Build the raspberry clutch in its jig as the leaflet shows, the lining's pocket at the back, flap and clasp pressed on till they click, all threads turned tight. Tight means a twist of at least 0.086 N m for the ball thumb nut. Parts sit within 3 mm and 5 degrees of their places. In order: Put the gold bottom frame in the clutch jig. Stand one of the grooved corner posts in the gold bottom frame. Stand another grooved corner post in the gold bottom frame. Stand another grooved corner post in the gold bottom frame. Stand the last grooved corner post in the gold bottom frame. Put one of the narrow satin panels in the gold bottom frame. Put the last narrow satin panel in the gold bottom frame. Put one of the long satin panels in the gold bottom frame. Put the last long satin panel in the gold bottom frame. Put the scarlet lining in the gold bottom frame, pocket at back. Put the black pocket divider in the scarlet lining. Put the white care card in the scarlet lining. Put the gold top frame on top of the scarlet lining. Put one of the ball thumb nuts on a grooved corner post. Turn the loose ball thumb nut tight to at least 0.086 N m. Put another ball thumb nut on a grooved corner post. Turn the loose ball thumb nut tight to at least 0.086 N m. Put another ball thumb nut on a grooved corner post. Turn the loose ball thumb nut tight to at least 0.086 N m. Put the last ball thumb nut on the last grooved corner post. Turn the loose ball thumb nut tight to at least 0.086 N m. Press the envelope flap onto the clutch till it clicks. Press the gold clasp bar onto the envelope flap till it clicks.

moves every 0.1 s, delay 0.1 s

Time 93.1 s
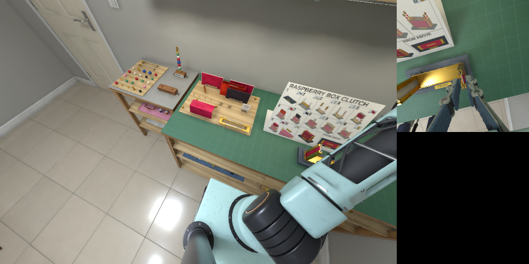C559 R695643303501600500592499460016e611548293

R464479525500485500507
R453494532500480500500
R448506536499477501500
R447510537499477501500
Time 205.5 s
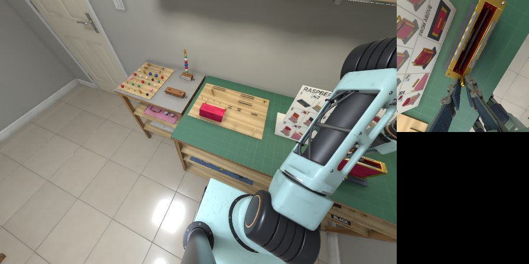C559 R667645311501600500526500403013e586539310

hold
R500501501500499501510
R500501501500499501509
hold
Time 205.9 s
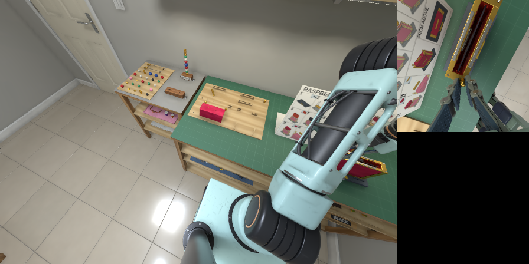C559 R667645311500600500525500403014e587539311

hold
R500499499500496500500
R500499499500476499500
R500499499500454499500
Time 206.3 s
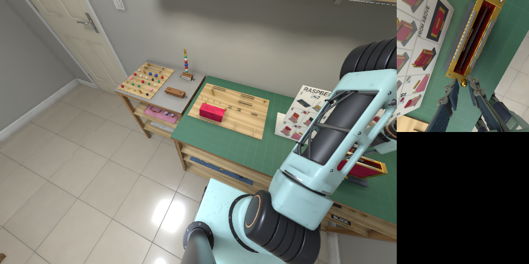C559 R667645311500600500528500404023e587539310

R500499499500443500500
R501500500500441500500
R501500500501442499500
R500499500501443500500
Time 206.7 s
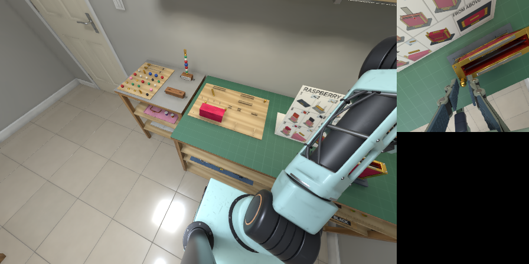C559 R667645311500600500587500451023e589534304

R499500499500443500500
R500500500500442499500
R500500500500441499500
R500500499500443500500
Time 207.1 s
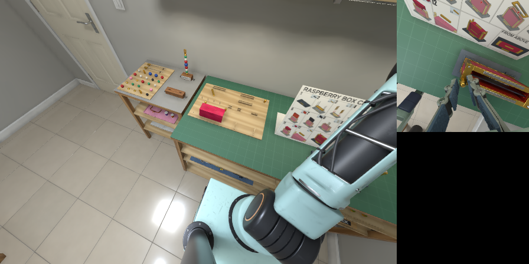C559 R667645311500600500594500535023e592530297

R500500500500443500500
R500499500500442500500
R500500500500442500500
R501500500500442499500
